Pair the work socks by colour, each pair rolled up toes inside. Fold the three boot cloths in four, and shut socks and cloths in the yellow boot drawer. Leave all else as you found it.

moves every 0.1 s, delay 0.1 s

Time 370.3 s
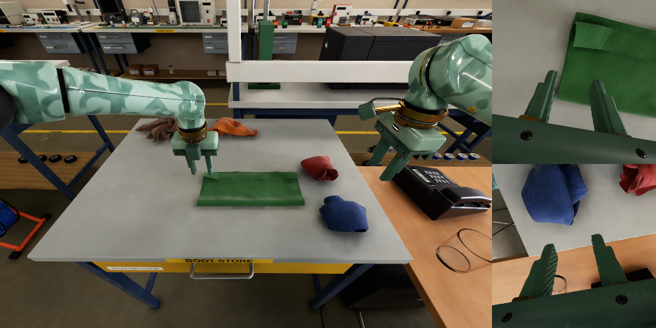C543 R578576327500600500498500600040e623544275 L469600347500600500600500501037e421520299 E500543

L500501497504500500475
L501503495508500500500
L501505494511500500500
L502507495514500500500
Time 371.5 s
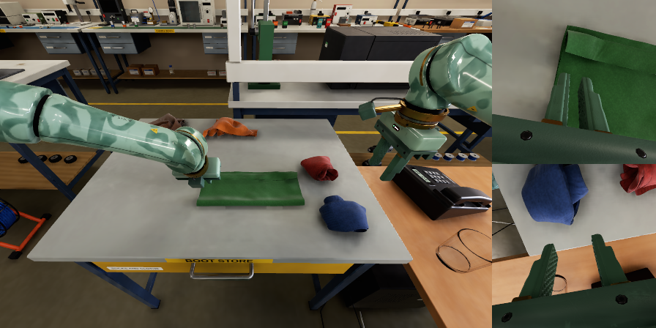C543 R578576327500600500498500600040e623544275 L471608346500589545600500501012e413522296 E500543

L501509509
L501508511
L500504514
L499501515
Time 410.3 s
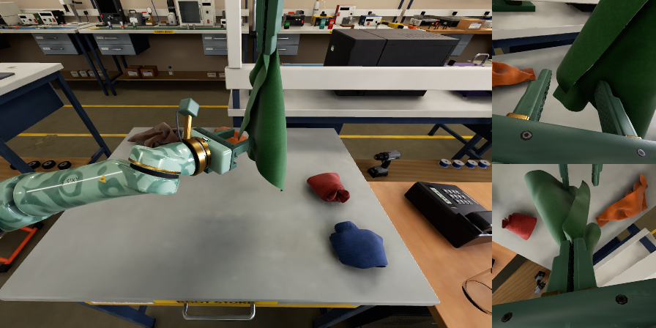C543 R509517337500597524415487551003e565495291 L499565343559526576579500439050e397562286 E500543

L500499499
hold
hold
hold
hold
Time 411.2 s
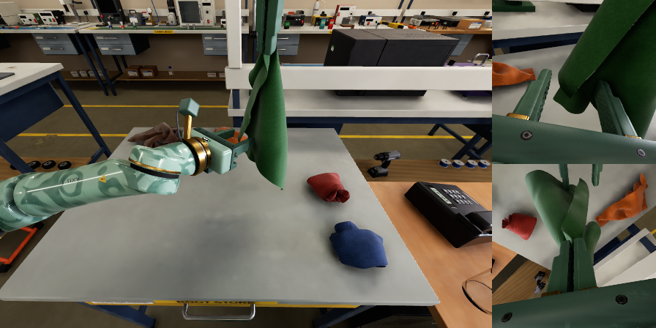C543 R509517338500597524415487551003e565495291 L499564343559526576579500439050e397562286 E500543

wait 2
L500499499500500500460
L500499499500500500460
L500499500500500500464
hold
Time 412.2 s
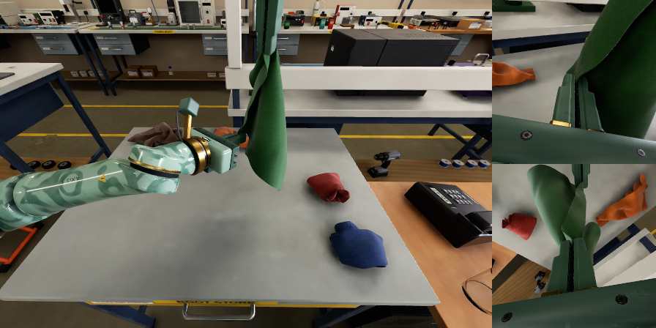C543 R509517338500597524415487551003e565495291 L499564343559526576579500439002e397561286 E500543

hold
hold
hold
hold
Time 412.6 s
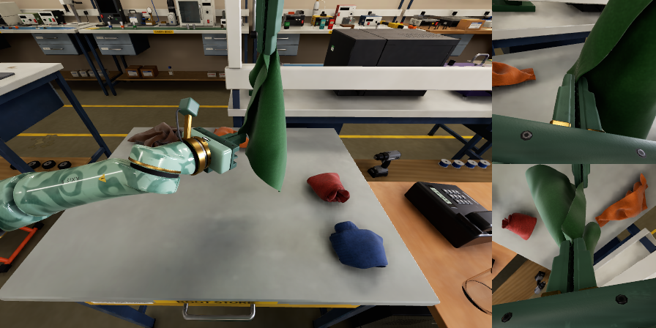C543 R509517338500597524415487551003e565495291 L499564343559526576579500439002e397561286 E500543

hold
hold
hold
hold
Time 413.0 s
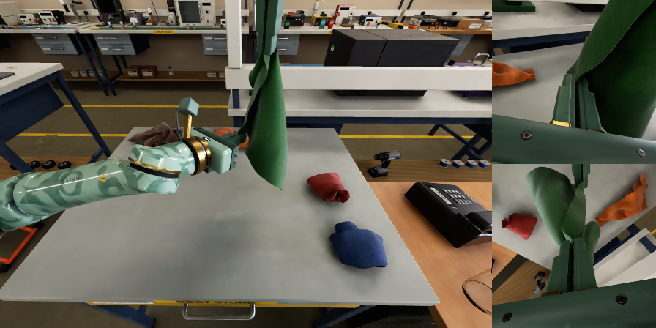C543 R509517338500597524415487551003e565495291 L499564343559526576579500439002e397561286 E500543

hold
hold
hold
R506501499500503502500 L496495498498498500500e499493501
R512503499499506505500 L492490497495495499500e498489502
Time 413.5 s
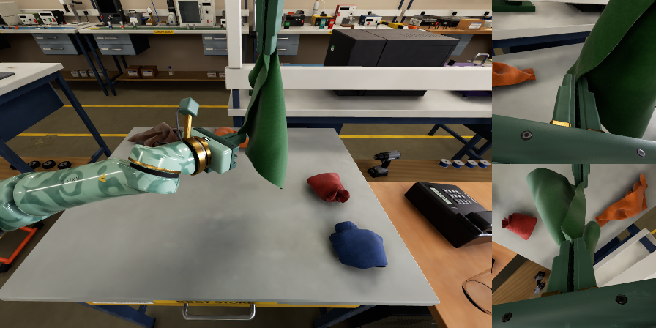C543 R509517337500597524415487551003e566495291 L499564343559526576579500439002e397561286 E500543

R517506499498509509500 L488485496493492498500e498486503
R520508499498511511500 L485482496491491498500
R521508499497512511500 L485482495490490498500
R520508499497512511500 L485481495490490498500
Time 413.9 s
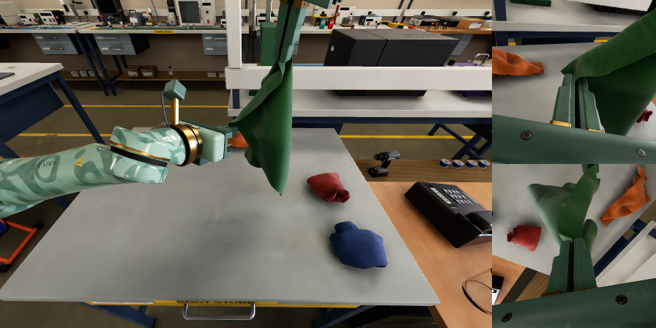C543 R518521337488597522428477565003e580500292 L493557341550535580586489451002e396554287 E500543

R517509499497512511500 L487481495490490498500
R515510499498512512500 L488481496489490498500
R512510500498512511500e526512495 L490482497490490498500
R510510500497512511500e523510494 L493482498490489498500
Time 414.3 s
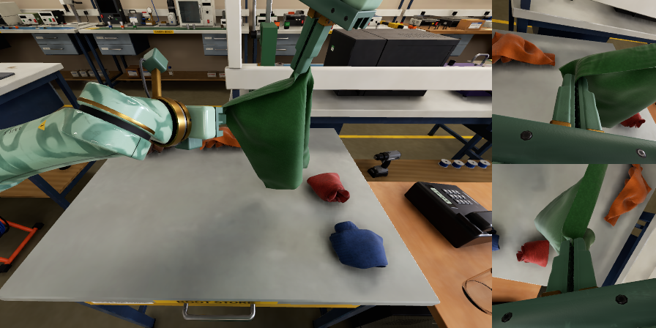C543 R524525337477595522443469576003e590504291 L488550340540544580591481464002e396547289 E500543

R507510499497512511500e521514496 L494482498490489498500
R505511499498512511500e521517496 L496482498490490498500
R503512499498512512500e519516496 L498482499490490498500
R501513500498512511500e517515495 L499482499490490498500
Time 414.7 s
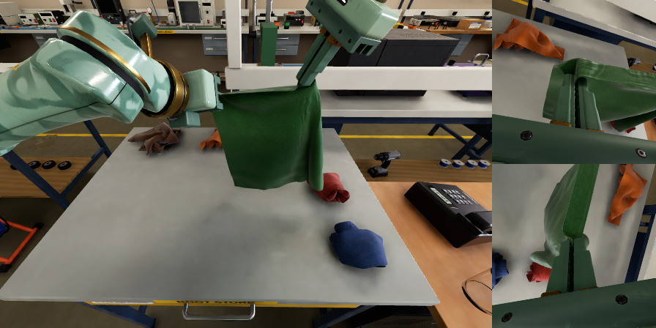C543 R527530338464590524467463587003e601512289 L486541339529556578595473484002e402533292 E500543

R501514499497512511500 L499482498490489498500
R501515498497512511500 L499482498490490498500
R501515498498512511500 L500482499490490498500
R501515498498512511500 L500482499490489498500
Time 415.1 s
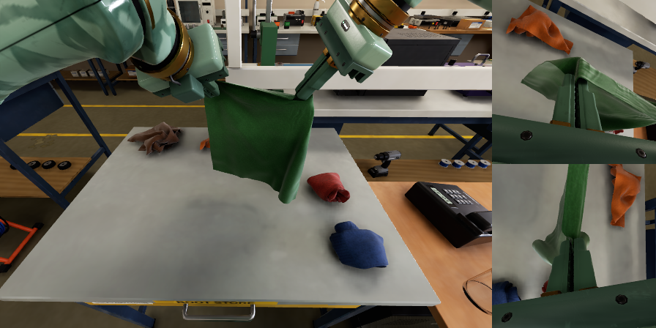C543 R527537337453584528490463592003e609519286 L486534338520567571595469503002e407521293 E500543

R502515498498512511500 L501483498491489498500
R502516498497512511500 L500483498491489498500
R502516498497512510500 L500484499491489498500
R502515498497513509500 L500484499491489498500
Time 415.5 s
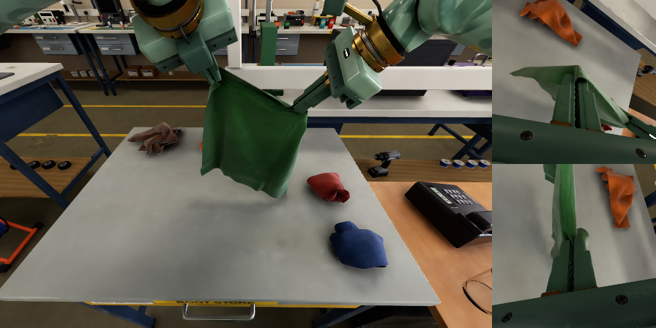C543 R526542337445576533510466594003e614525284 L487528338513576564593468519002e412512293 E500543

R502514498497513509500 L499484499491488498500
R502514499497512509500 L499484500492488498500
R499515499497513509500 L499485500492488498500
R497515499497513509500 L500485501492488498500
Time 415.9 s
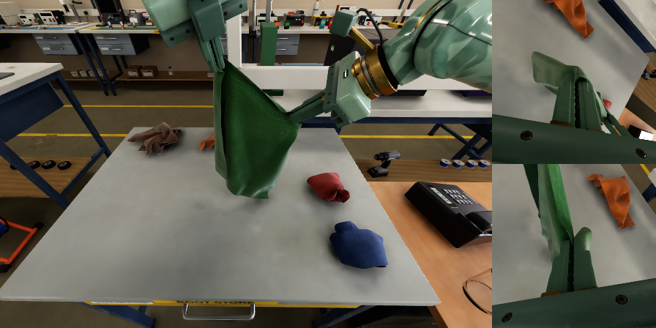C543 R524547336438566542534474590003e619531280 L489523337506586551587470540002e420501291 E500543

R494515499497513509500 L500485501492488498500
R492515499496513508500 L501485501493489498500
R490514499496513508500 L502485501493489498500
R487513498496513509500 L503486501492489499500
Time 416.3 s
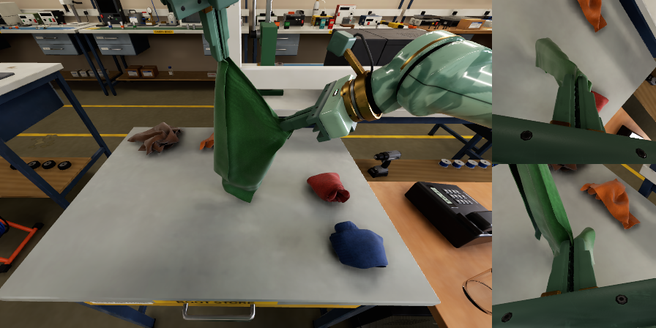C543 R520551336437558551554485583003e619535280 L491519337503592538578474557002e428495289 E500543

R485513498497513510500 L505487501492489499500
R485512498497512509500 L506489501492489499500
R487509498497510507500 L504491501494491499500
R491507499498507505500 L502493500497494499500
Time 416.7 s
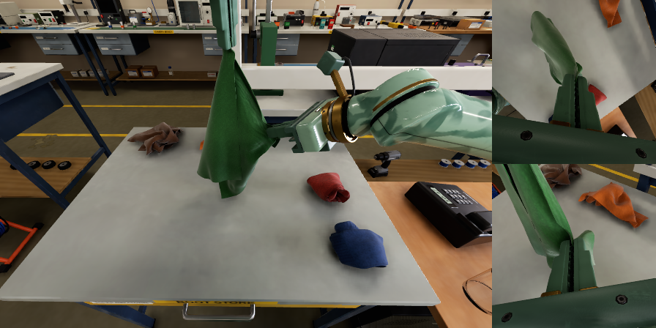C543 R513554335438550560568497573003e616539283 L494516337500597525569481570002e438490287 E500543

R495506499 L500495500
L499496500500499500500
hold
hold
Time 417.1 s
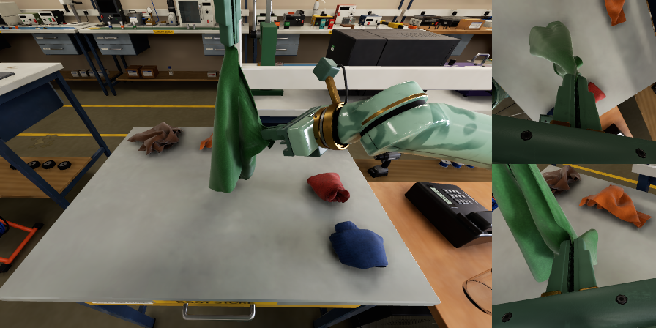C543 R512555335438548562570499571003e615541284 L495515337500597523567482572002e440490286 E500543

hold
hold
hold
hold
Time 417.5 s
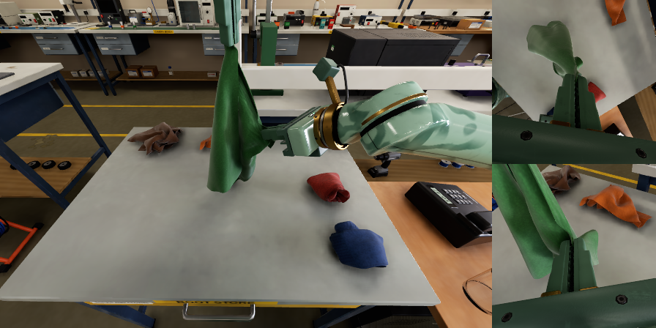C543 R512555335438548562570499571003e615541284 L495515337500597523567482572002e440490286 E500543

hold
hold
hold
hold
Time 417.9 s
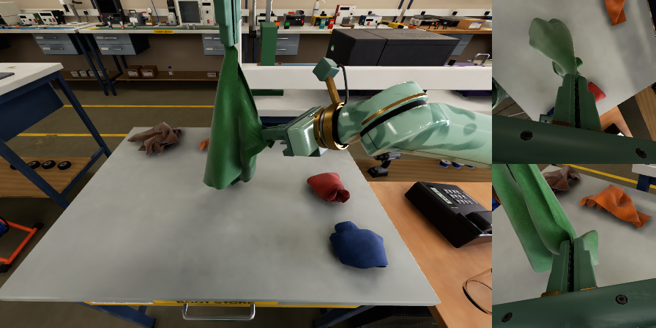C543 R512555335438548562570499571003e615541284 L495515337500597523567482572002e440490286 E500543

hold
hold
hold
hold
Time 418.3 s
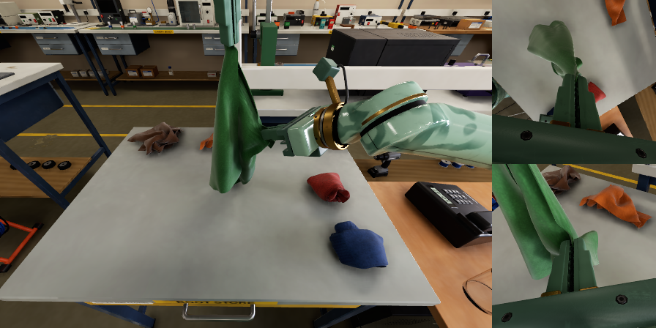C543 R512555335438548562570499571003e615541284 L495515337500597523567482572002e440490286 E500543

hold
hold
R500499499500500500500
hold
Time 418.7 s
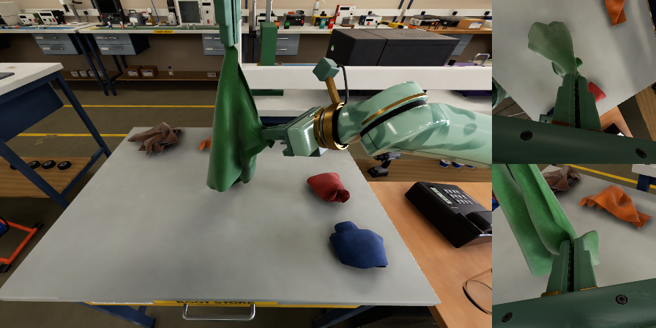C543 R512555335438548562570499571003e615541284 L495515337500597523567482572002e440490286 E500543

hold
hold
hold
R500503500499500499540
R500503500499500499540
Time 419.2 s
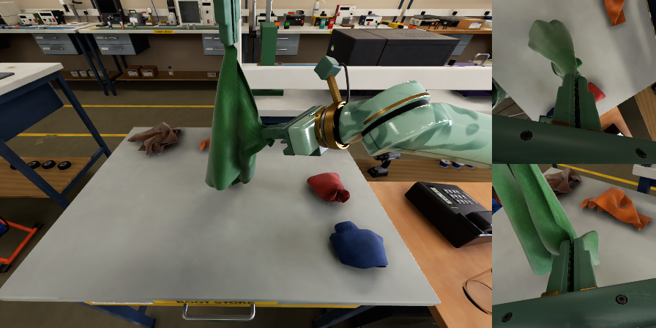C543 R512554335437547562570500571003e615541284 L495515337500597523567482572002e440490286 E500543

R501503500499500499540
R500500500500501498518
L500500500
hold
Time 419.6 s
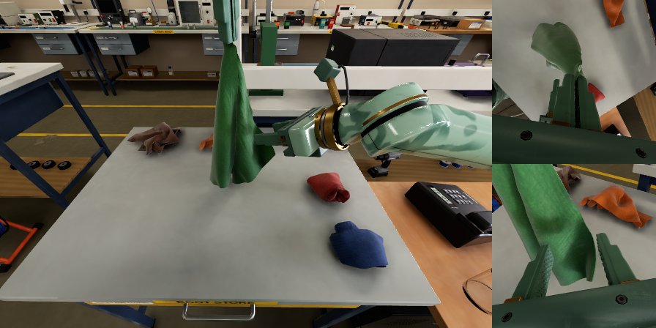C543 R512555335438548562570499571050e615541284 L494514337500597524567482572002e440490286 E500543

hold
hold
R500499499
hold
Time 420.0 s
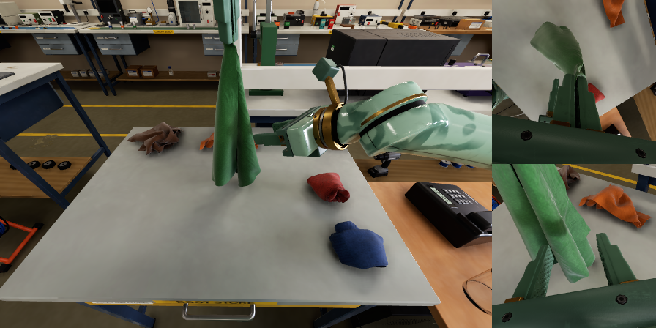C543 R512555335438548562570499571050e615541284 L494514337500597524567482572002e440490286 E500543

hold
hold
hold
hold
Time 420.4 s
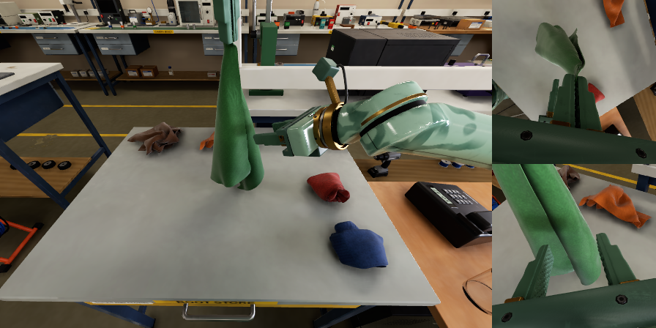C543 R512555335438548562570499571050e615541284 L494514337500597524567482572002e440490286 E500543

hold
hold
hold
hold
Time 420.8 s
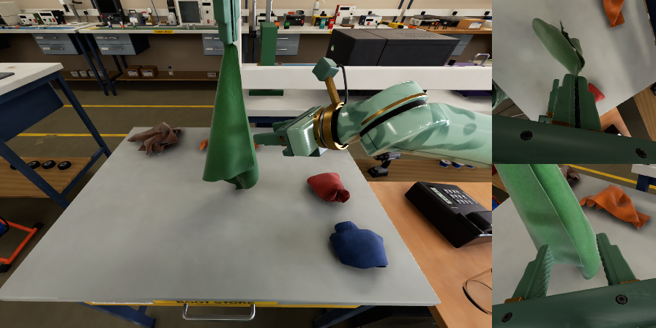C543 R512555335438548562570499571050e615541284 L494514337500597524567482572002e440490286 E500543

R505505496499500501500
R511509493500499502500
R516511489503498503500
R519511486504498505500
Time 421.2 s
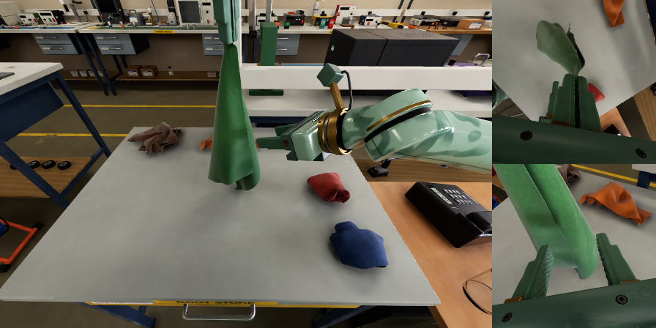C543 R515557333437547561570500572050e620544279 L494514337500597524567482572002e440490286 E500543

R520512485504498506500
R520512486504498505500
R516509489504498504500
R511506492503499503500
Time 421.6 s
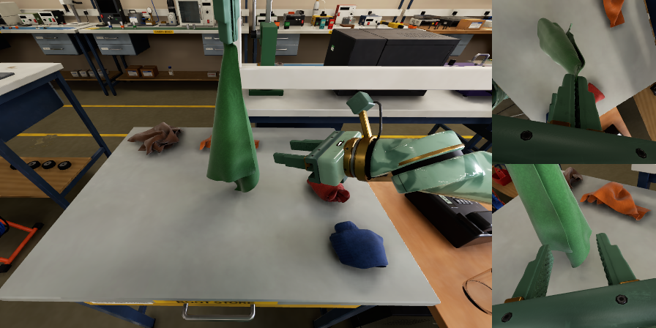C543 R524563327432538562568501574050e629549266 L494514337500597524567482572002e440490286 E500543

R505503495
hold
hold
hold
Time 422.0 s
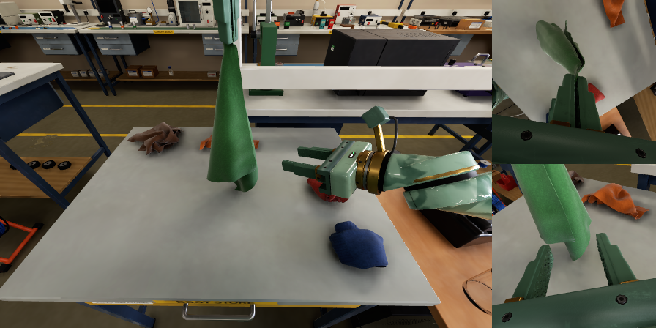C543 R526564326431536563567501574050e630550263 L494514337500597524567482572002e440490286 E500543

hold
hold
hold
hold
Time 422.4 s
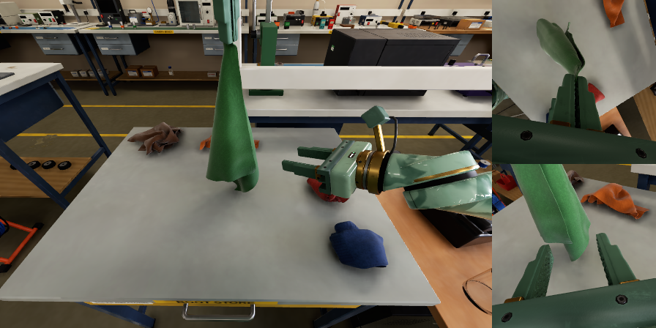C543 R526564326431536563567501574050e630550264 L494514337500597524567482572002e440490286 E500543

hold
hold
hold
hold
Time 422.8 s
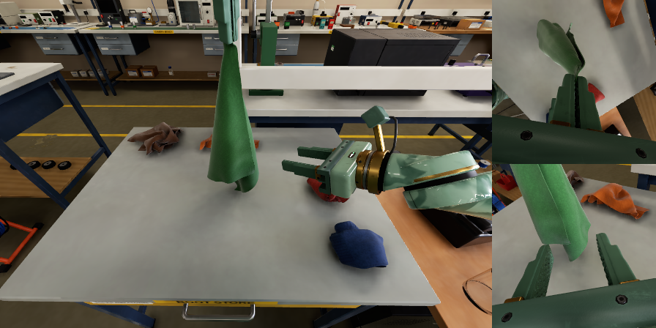C543 R526564326431536563567501574050e630550264 L494514337500597524567482572002e440490286 E500543

hold
hold
hold
hold
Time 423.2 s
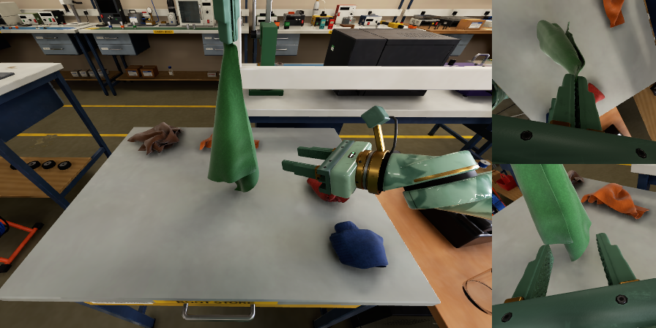C543 R526564326431536563567501574050e630550264 L494514337500597524567482572002e440490286 E500543

hold
hold
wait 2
L500499499500502501500
L501498500500506502500
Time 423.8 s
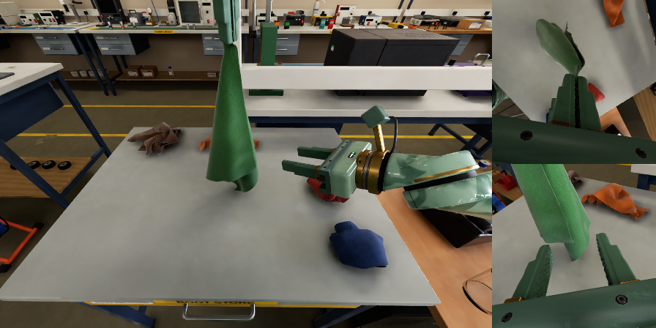C543 R526564326431536563567501574050e630550264 L494514337500597524568482572002e440490286 E500543

L501497500500509502500
L501496499500511503500
L501496499500512503500
L502496499500512503500
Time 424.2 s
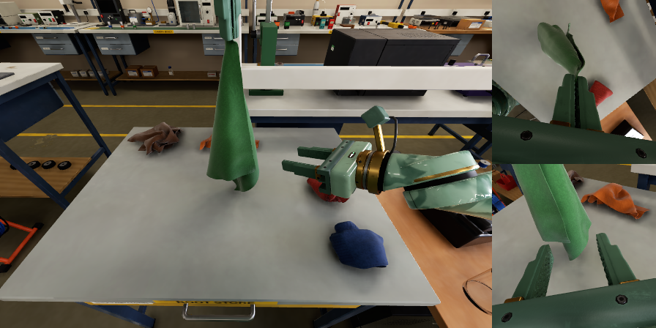C543 R526564326431536563567501574050e630550264 L495513337500597524577485562002e441490287 E500543

L501496500500512503500
L501497500500512503500
L501497499500512503500
L501496499501512504500
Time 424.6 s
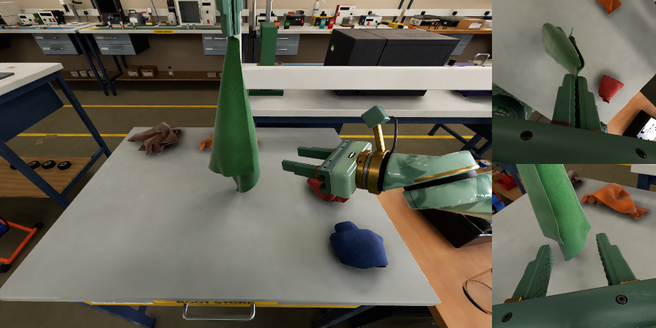C543 R526564326431536563567501574050e630550264 L496512338500597524588489546002e442491287 E500543

L501496499500512504500
L501497500500512503500
L502497500500512503500
L501497499500512503500
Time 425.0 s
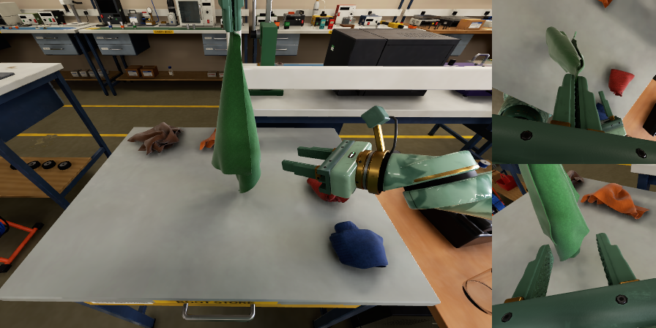C543 R526564326431536563567501574050e630550263 L496510338499597524596494527002e445492288 E500543

L501497499500512503500
L501497499500513503500
L501498499500512503500
L501498499501512503500
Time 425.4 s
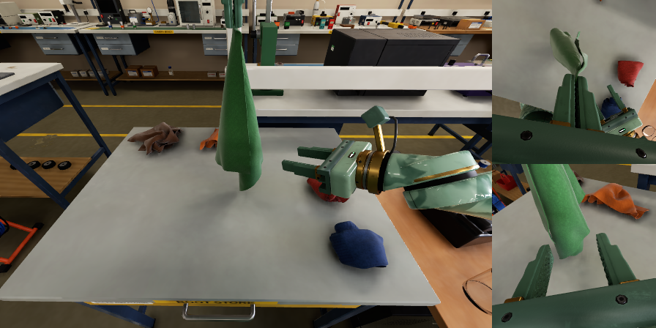C543 R526564326431536563567501574050e630550264 L497510338500597524599497511002e445492288 E500543

L501498499501512504500
L501498500500512504500
L502498500500512503500
L501498499501512503500e500498499
